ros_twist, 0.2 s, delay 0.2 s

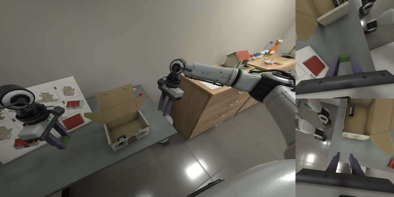R 483 -250 121, -3 21 -98, 99 15 0, 40. L 489 243 105, 0 0 -100, -99 17 0, 39. Base. Camera 150 -30 539, 72 -28 -64, -36 -93 0

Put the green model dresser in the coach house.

right_twist: {linear: {x: 0.000, y: 0.000, z: 0.000}, angular: {x: 0.00, y: 0.00, z: 0.00}}
right_gripper: {position: 0.040}
left_twist: {linear: {x: -0.004, y: -0.296, z: 0.035}, angular: {x: -0.01, y: 0.01, z: -1.60}}
left_gripper: {position: 0.033}
cmd_vel: {linear: {x: 0.000, y: 0.000}, angular: {z: 0.00}}
